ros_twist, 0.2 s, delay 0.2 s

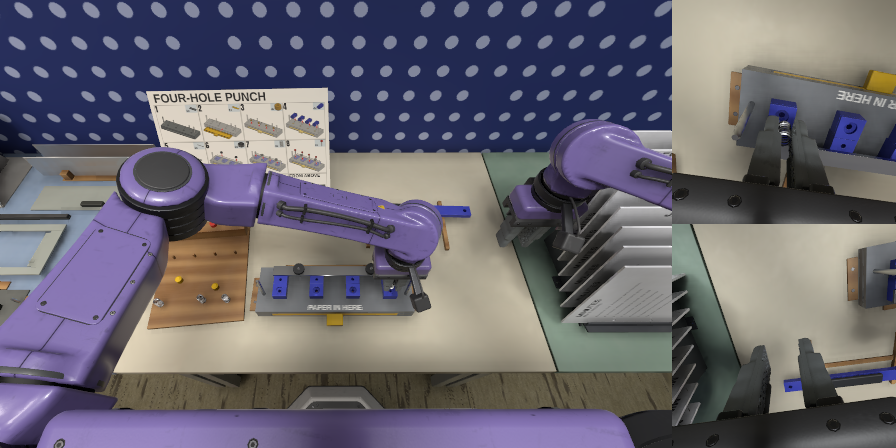R 410 -325 217, 0 0 -100, 0 100 0, 29. L 370 -117 101, 0 0 -100, 0 100 0, 13. Base. Head 0 57. Camera 120 -2 714, 54 0 -84, 0 -100 0

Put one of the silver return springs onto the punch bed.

right_twist: {linear: {x: 0.000, y: 0.000, z: 0.000}, angular: {x: 0.00, y: 0.00, z: 0.00}}
right_gripper: {position: 0.030}
left_twist: {linear: {x: 0.000, y: 0.000, z: 0.000}, angular: {x: 0.00, y: 0.00, z: 0.00}}
left_gripper: {position: 0.000}
cmd_vel: {linear: {x: 0.000, y: 0.000}, angular: {z: 0.00}}
head: {pan: 0.00, tilt: 0.00}
